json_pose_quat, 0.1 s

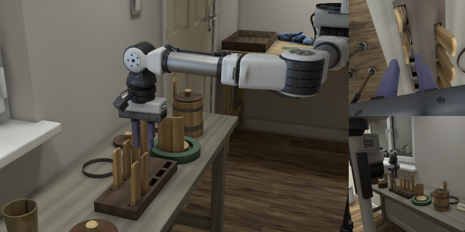R 661 373 170, -1 -1 -100, 100 5 -1, 26. Base. Camera 229 1261 613, 34 -87 -35, -93 -37 0
{"arm": {"position": [0.661, 0.373, 0.170], "rotation": [0.002, 0.689, 0.725, -0.007], "gripper": 0.026}, "base": [0.000, 0.000, 0.000]}

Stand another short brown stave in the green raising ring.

{"arm": {"position": [0.662, 0.377, 0.165], "rotation": [0.003, 0.701, 0.713, -0.005]}}
